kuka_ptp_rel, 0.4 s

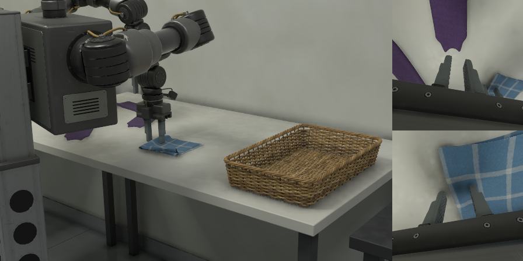R joints 97 -19 -111 90 -69 7 -3, 397 102 17, 1 -4 -100, 37 -93 4, 42. L joints 119 44 -122 120 -71 13 9, 458 313 133, 0 0 -100, 44 -90 0, 22. Torso joints 672. Base. Camera -506 -1505 590, 53 80 -29, 83 -56 -2

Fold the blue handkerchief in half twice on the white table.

R: PTP_REL {A1 -0.40, A2 -0.07, A3 -0.34, A4 -0.35, A5 0.11, A6 -0.23, A7 -0.02}
L: PTP_REL {A1 -0.03, A2 -0.04, A3 -0.01, A4 -0.14, A5 0.00, A6 0.05, A7 -0.10}
